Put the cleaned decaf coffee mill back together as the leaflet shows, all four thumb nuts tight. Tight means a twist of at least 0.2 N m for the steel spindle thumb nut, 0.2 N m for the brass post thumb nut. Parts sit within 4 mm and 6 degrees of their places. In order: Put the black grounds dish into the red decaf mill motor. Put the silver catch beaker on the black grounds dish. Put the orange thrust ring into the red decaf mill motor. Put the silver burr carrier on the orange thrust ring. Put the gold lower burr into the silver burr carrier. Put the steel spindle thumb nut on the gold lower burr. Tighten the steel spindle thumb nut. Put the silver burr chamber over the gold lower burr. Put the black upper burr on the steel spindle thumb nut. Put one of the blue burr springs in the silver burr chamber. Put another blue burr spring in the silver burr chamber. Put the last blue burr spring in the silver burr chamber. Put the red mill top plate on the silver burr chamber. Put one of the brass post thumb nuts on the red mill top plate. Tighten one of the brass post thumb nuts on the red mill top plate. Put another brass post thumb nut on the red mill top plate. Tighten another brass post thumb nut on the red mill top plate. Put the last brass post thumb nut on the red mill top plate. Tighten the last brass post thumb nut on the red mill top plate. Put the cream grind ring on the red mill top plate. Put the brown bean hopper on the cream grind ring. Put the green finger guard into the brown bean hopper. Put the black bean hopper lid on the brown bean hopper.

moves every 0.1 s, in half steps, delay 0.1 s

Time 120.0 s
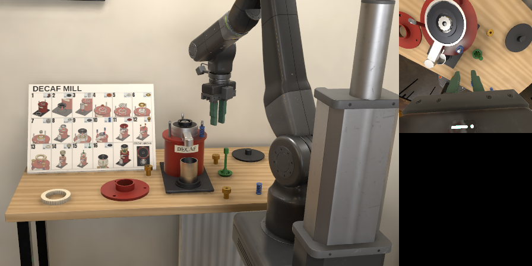C519 R521618616500600500572500570032e543502547

R576564448500542500500
R576564448500542500500
R576564448500542500500
R574566449500540500500
R563572457500534500500
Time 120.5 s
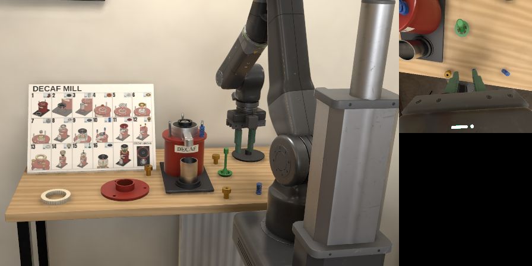C519 R539634604500600500592500540032e547502549

R548576468500526500500
R528560480499516498500
R511536492
R502516499502500499500
hold
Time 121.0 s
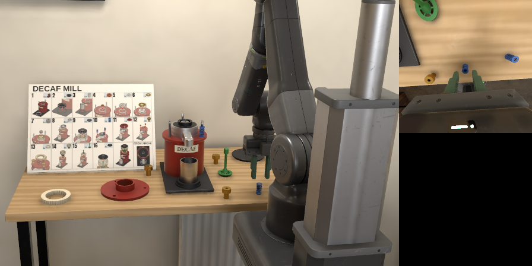C519 R552653596500600499599500517032e547508562

hold
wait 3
R499500498
hold
hold
hold
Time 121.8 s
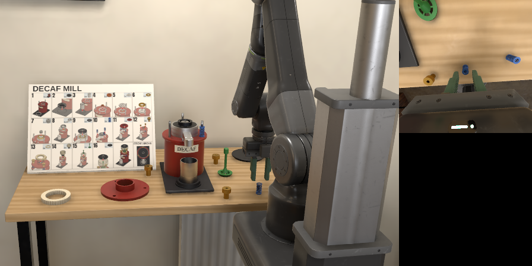C519 R552653596500600500599500517032e546508562

R499512498
R498524497
R498530497
R500528497500500500481
R502522499
R502512499
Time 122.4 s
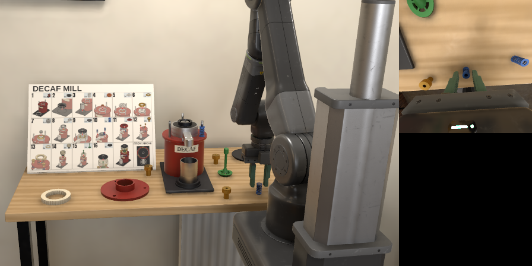C519 R552659595500600500599500517032e544512568

hold
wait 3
R500498497500500500494
hold
hold
R500500500
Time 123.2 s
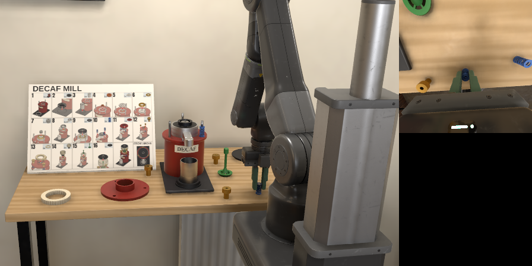C519 R552661595500600500599500517017e543513570

R497486500
R494462502500502500500
R476440508500510500500
R450428516500518500500
R430424526500524500500
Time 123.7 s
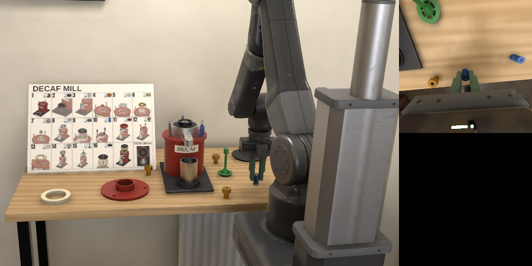C519 R548652597500600500599500512017e544509563

R422428529500528500500
R418432530501530502500
R418432530500530503500
R418432530498528501500
R418432530500528500500
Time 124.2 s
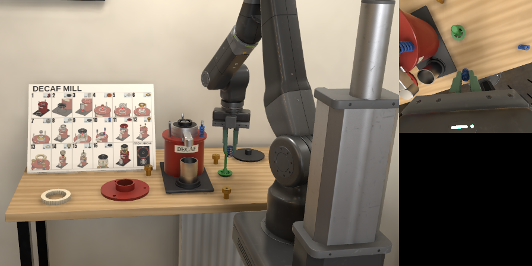C519 R526632605500600500599500485017e542503548

R416434531501530502500
R417434532501530502500
R417436532498530501500
R415440532498530501500
R410446533501532502500
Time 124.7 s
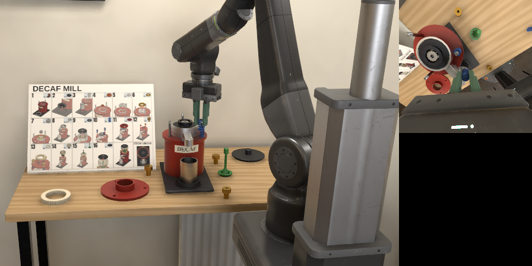C519 R503615613500600500591500458017e538503545

R409450534501532502500
R419466528500528500500
R439494522500522500500
R462514512501514502500
R485524506501508502500
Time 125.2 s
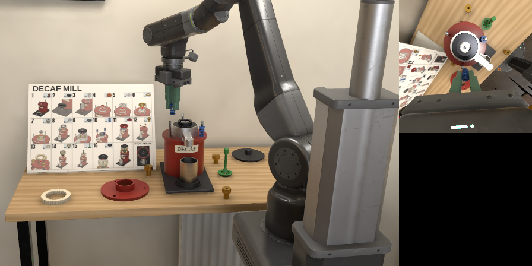C519 R482607621501600500578499437017e527508550

R498520501
R502510499
hold
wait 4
R505496496
hold
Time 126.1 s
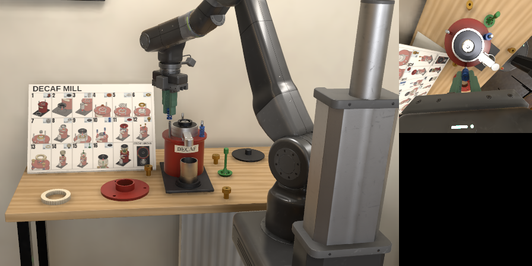C519 R481611621500600500576500435017e525510552

hold
hold
R502502499
R503504498
R503506498
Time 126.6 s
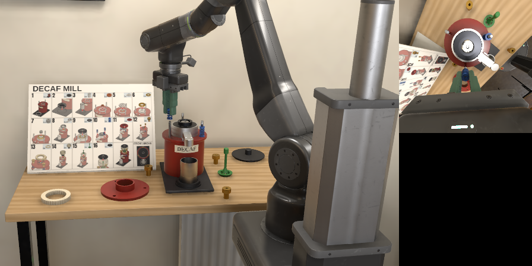C519 R481611621500600500576500435017e525509552

R503508498
R502508499
R502508499
R502508499
R502508499
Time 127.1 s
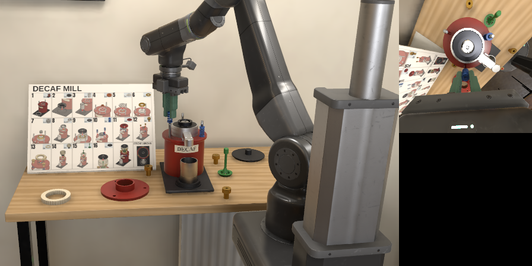C519 R481613621500600500576500435017e525510552

R503508498
R503508498
R503508498
R502508499
hold
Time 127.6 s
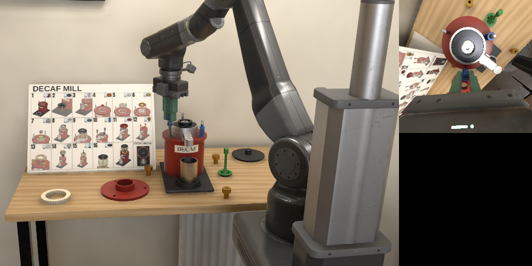C519 R481616621500600500576500435017e524511553

R503500498
R503498498
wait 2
R502516499
R502532499
R503538498
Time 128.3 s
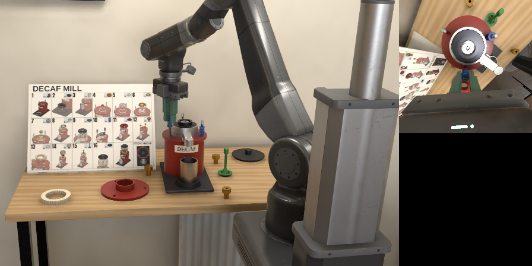C519 R481618621500600500576500435017e523511554

R503532498
R503520498
R502508499500500500510
R502502499500500500508
hold
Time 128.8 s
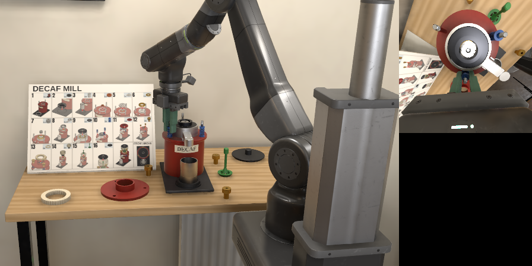C519 R481626621500600500576500435016e521514556

hold
hold
hold
R502494496
R502478496
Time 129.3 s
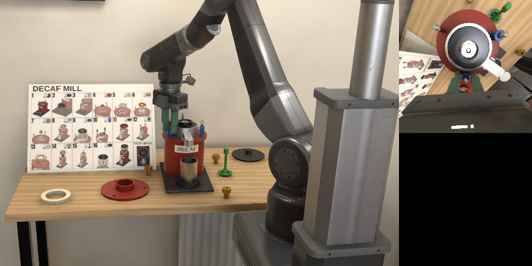C519 R481626621500600500576500435024e521514557

R503458498
R506440498
R515432497500498500500
R540444494500492500500
R566468489500486500508
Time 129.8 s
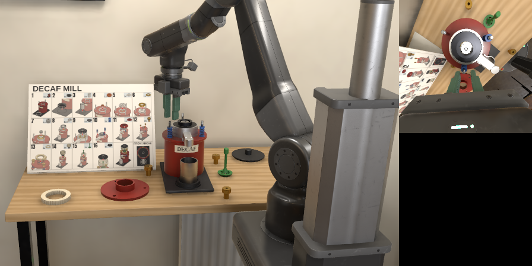C519 R483613621500600500577500436024e525510552

R588488486500482500500
R602500481500480500500
R609508481500480500500
R609512481500480500500
R605522481500480500500
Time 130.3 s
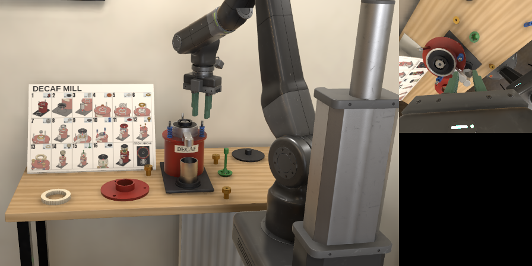C519 R508612617500600500587500451032e538503546

R602534484500480500500
R600542485499480498500
R599544483500480497500
R598546481502482499500
R598546481500482500500
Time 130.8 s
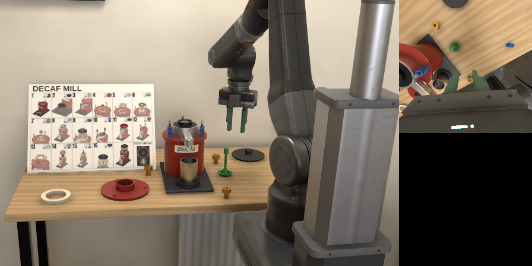C519 R536622613500600500595500468032e548501546

R597546484499482498500
R597546484500480497500
R597546484502480499500
R599546483502482499500
R599546483500482500500
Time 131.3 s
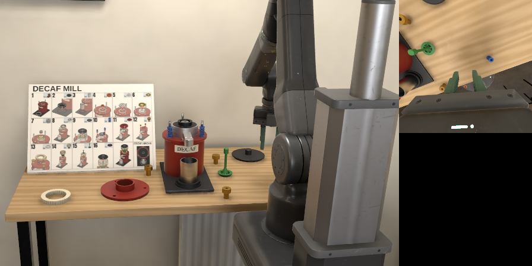C519 R562635609499600500599501485032e555502552

R594548484499482498500
R577556487500484497500
R556562489500488497500
R533552494
R513534498502498499500
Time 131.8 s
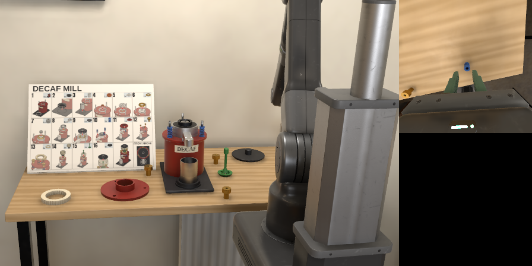C519 R582648606500600500600500499032e565508565

R500516497
hold
R499498498500500500500
R500498500
hold
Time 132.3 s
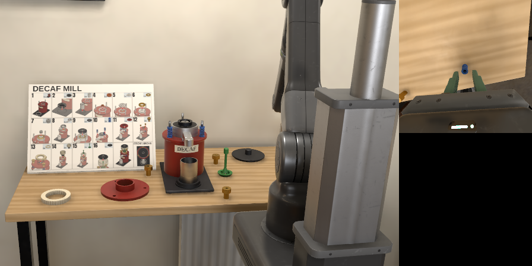C519 R583653606500600500600500500032e566511570

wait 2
R497500500
R496500498
hold
R499498498
hold
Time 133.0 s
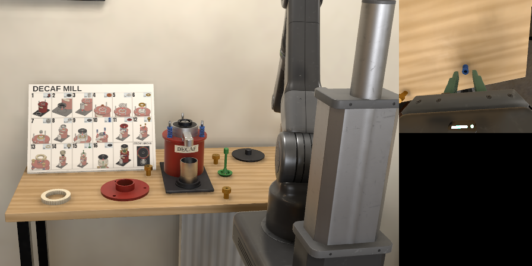C519 R583653606500600500600500500032e566511570

hold
R499512498
R499524498
R499530498
R499530498500500500481
R499522498
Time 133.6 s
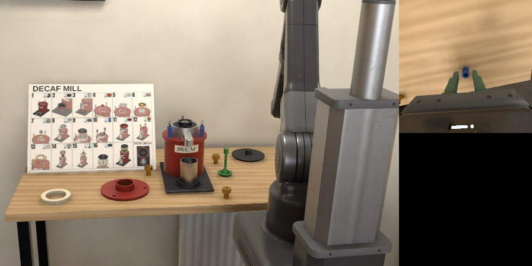C519 R583658606500600500600500500032e566514574

R499510498
R500502497
hold
hold
R499500498500500500494
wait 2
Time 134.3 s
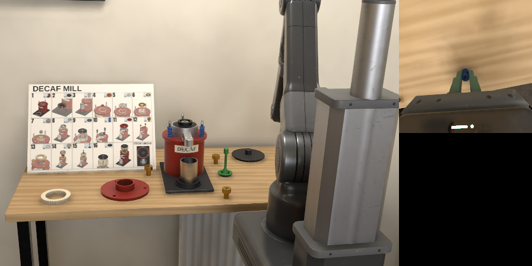C519 R583661606500600500600500500017e566516577

R494476499
R484452504
R460438516
R435438527
R420444533
R412448536
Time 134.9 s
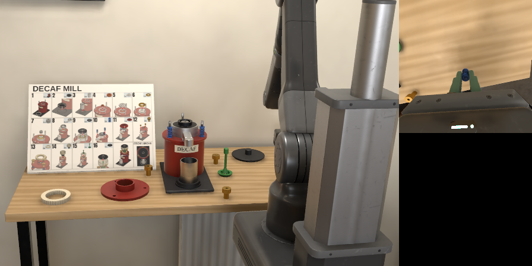C519 R577651609500600500600500500017e561509567

R411450537
R412450539
R410450540
R409450538
R411450537
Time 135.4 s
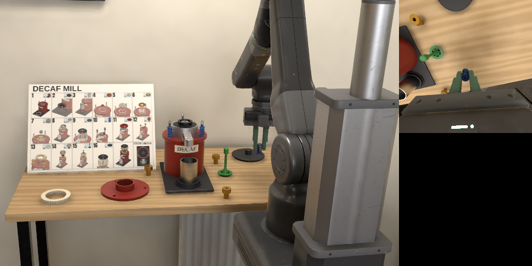C519 R550636620500600500600500500017e550506560

R411450537
R411450537
R412450539
R412450539
R412450536
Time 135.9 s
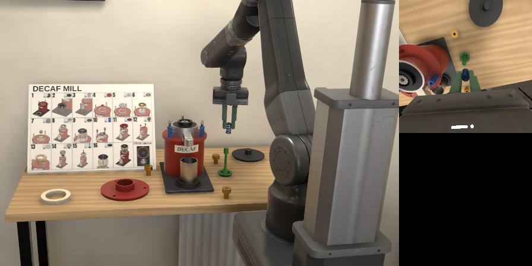C519 R526622630500600500600500500017e542507558

R412450536
R412450539
R412452539
R417458535
R434480528
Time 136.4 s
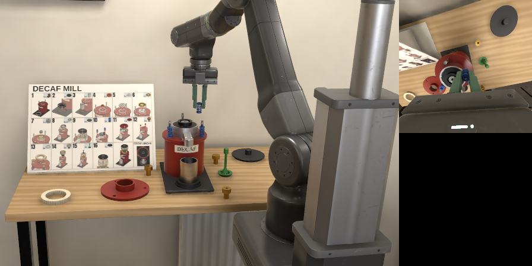C519 R501609641500600500600500500017e532512562

R452506519
R475522510
R492524503
R502514499
hold
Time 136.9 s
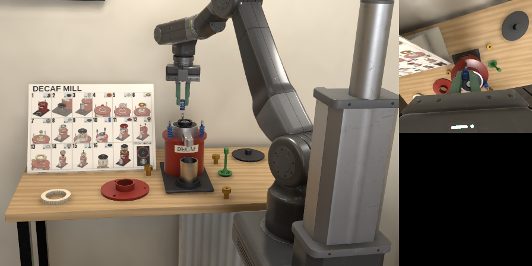C519 R490610646500600500600500500017e525518567

hold
hold
hold
R503498498
R506498498
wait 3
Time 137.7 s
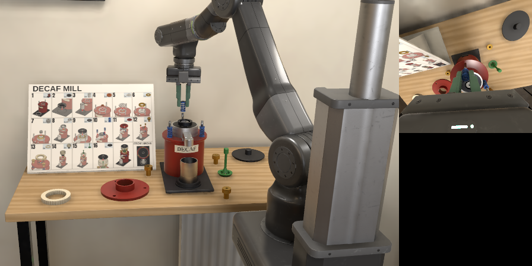C519 R490611646500600500600500500017e525518567

R500500497
R500504497
R502508499
R503510498
R503510498
R502510499
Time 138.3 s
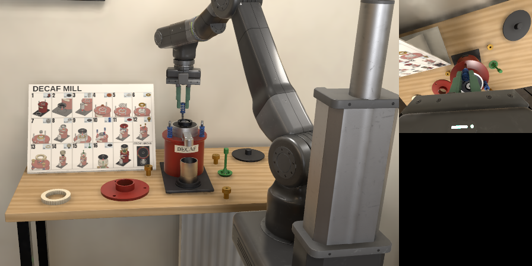C519 R490612646500600500600500500017e525518567

R502510499
R502510499
R503508498
R503508498
R502506499
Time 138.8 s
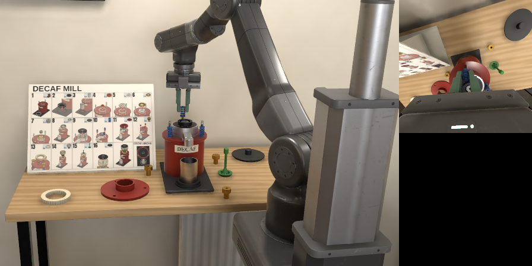C519 R490616646500600500600500500016e524519568

hold
hold
hold
R503516498
R503534498
R502538499
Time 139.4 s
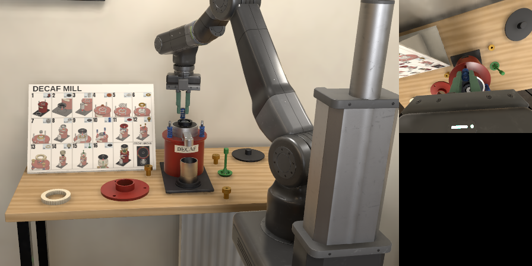C519 R490618646500600500600500500016e524519569

R502532499
R500522497
R500510497500500500510
R503502498500500500508
hold
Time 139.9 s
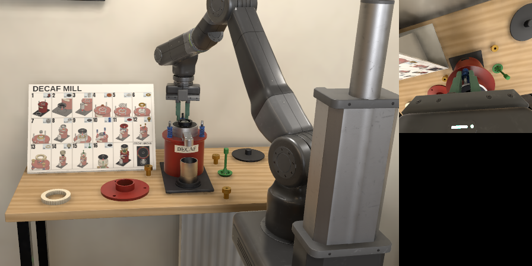C519 R490626646500600500600500500016e522522571

R502498499
R502494499
R502478499
R502460499
R499442496
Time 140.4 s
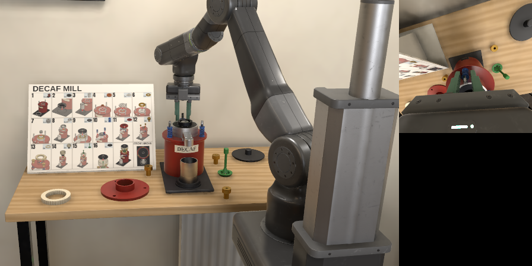C519 R490625646500600499600500500024e523521571

R495434489
R483444473500498500500
R466462453500496500540
R449484433500496500540
R439498423500494500540
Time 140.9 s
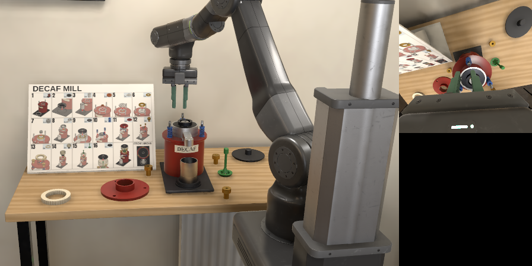C519 R486610640500600500600500501024e524516563

R436504418500494500540
R435508416500494500537
R439518418500494500500
R442532423500494500500
R449552433
